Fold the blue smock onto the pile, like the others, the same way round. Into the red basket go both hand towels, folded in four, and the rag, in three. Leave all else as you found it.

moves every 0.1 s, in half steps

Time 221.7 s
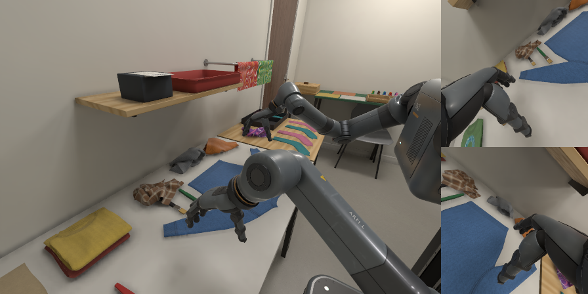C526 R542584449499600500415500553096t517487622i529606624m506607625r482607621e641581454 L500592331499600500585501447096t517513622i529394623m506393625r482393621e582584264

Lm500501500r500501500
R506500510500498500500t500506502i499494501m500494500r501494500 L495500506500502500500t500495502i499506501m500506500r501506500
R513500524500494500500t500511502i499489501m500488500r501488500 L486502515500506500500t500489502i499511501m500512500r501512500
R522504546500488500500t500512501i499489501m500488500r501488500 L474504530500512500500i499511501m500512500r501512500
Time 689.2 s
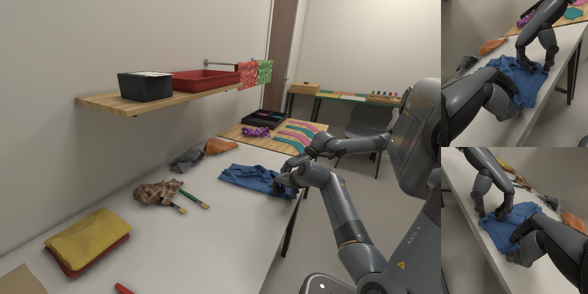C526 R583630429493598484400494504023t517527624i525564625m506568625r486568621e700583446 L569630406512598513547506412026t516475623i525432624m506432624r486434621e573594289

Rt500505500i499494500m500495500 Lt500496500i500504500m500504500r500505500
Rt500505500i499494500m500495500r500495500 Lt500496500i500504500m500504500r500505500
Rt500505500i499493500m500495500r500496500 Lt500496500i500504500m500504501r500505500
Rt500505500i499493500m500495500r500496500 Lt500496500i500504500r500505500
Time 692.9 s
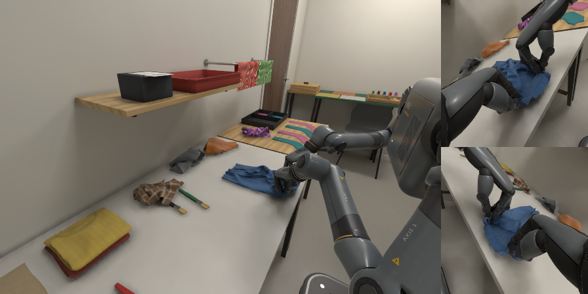C526 R582623429494598484400495504000t515540623i524549625m506555623r488545618e699582449 L568622407512598513547506412000t516462624i524447626m506444625r487452621e570594290

R487454509 L484452510
R484454510500502500500 L484454510499500502500
R481456511 L481456511501498503500
R478456514501502503500 L478458514
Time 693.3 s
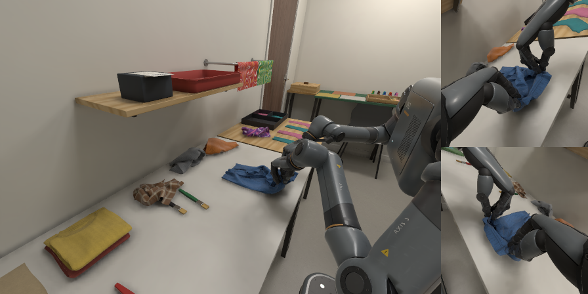C526 R578613432494598484400494505000t515540623i524549625m506555623r488545618e694581453 L564612410511599513548506412000t516462624i524447626m506444625r487452621e566592294

R475460514501504503500 L473460514501496503500
R472464515501504503500 L471464514
R471466517502504501500 L470466516502498501500
R468470520504504502500 L467470517501498503500
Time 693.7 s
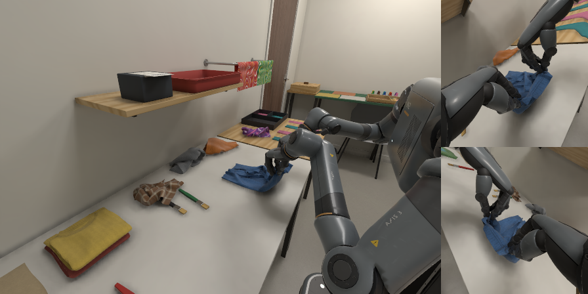C526 R572605435492599485401493507000t515540623i524549625m506555623r488544618e688581456 L558605413509599514549508413000t516462624i524447626m506444625r487452621e562591299

R463474522503504504500 L463474520500496504500
R463478522503502504500 L463480522501496503500
R462482523503502504500 L461482521503496504500
R459486524504504502500 L461486521502496505500
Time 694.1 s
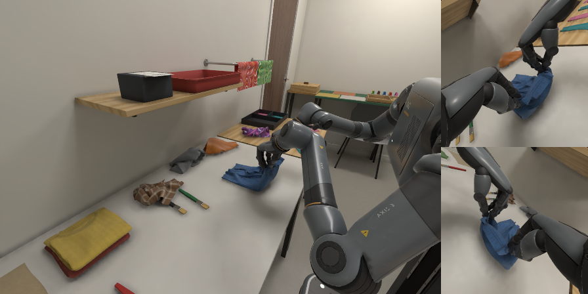C526 R564601440489599487401491509000t515540623i524549625m506555623r488544618e680581459 L549600417506599515552510415000t516462624i524447626m506444625r487452621e558589304

R458488522504504502500 L460488523502496505500
R460492523504504504500 L457494523502498505500
R459500524504504504500 L457500523502498505500e483486516
R459506524504504504500 L458506522502496505500
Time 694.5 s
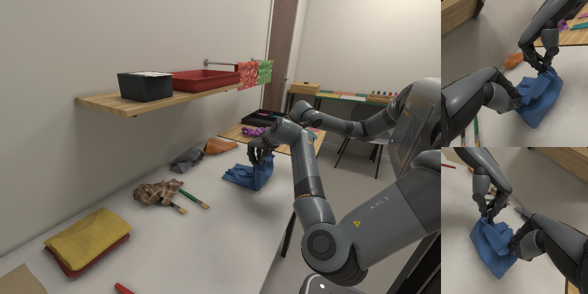C526 R554600445487599490401488512000t515540623i524549625m506555623r488544618e672581461 L540599423502599516553513416000t516462624i524447626m506444625r487452621e555587309

R460510523504504506500 L461510521504496506500
R461516521505504507500 L461516521504496506500
R461518521506504505500 L463518522503496508500
R463520522504504504500 L463520522503498508500
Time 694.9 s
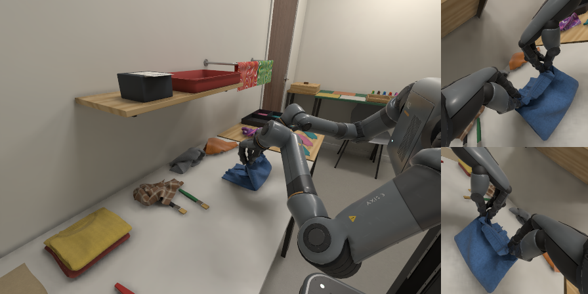C526 R546603450483598494402484514000t515540623i524549625m506555623r488544618e666583460 L531603428497598518555517418000t515462624i524447626m506444625r487452621e553586312

R463522520504502506500 L463524520504498506500
R465526521505502507500 L466526519504496506500
R466528519505502507500 L466528519504496506500
R469532518504502506500 L469530518505498507500
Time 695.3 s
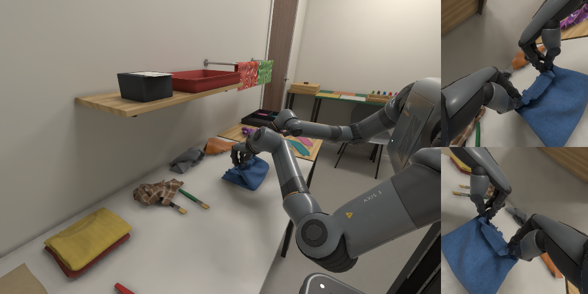C526 R538609455479598497403479514000t515540623i524549625m506555623r488544618e661585459 L524609432492598520556521420000t515462624i524447626m506444625r487452621e554586315

R471534517503502508500 L470532516505498507500
R471534517505502509500 L471534514504498506500
R473536514505502507500 L472536515504498506500
R475538514504504506500 L475538514505498507500
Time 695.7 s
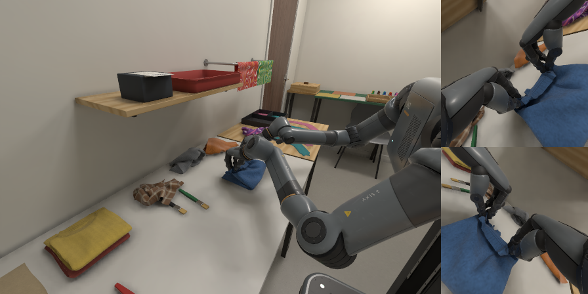C526 R532616458474596501405474515000t515540623i524549625m506555623r488544618e658587456 L517616436487596523555526421000t515462624i524447626m506444625r487452621e555587317

R476538513503504508500 L478538514506498505500
R481532511504504506500 L481532511504498504500
R488524507503502504500 L487524505503498504500
R495512502 L495512502503498504500
